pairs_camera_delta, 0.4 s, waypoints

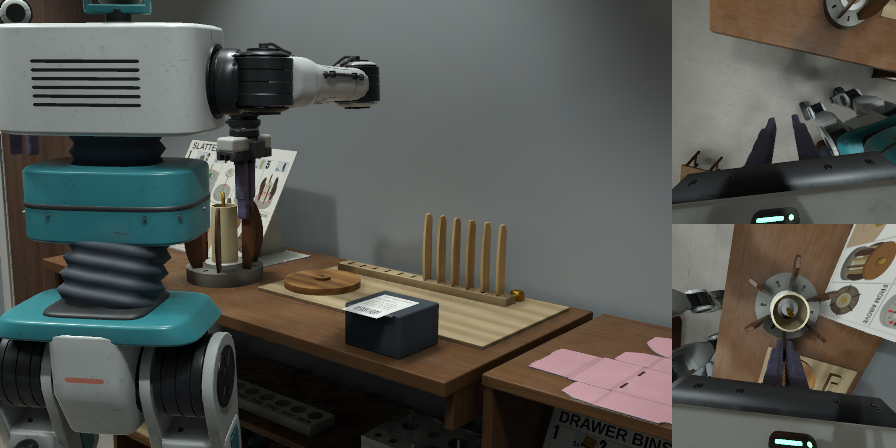R -195 -24 1825, 0 98 19, 55 -16 82, 5. L -613 -149 1661, 0 98 19, 92 8 -38, 30. Base. Camera 482, 0 -98 -19

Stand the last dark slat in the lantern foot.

R: position x=+0 y=+14 z=+3 grip=-5 | L: position x=+0 y=+0 z=+0 | base forward=+0 left=+0 turn_left=+0.0
